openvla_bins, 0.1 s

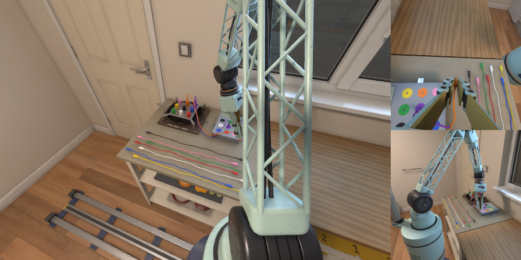R 240 20 893, 30 84 46, -49 55 -68, 10. Base. Camera 1560, 0 -71 -71

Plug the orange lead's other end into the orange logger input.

130 119 131 134 117 137 0 128 128 128
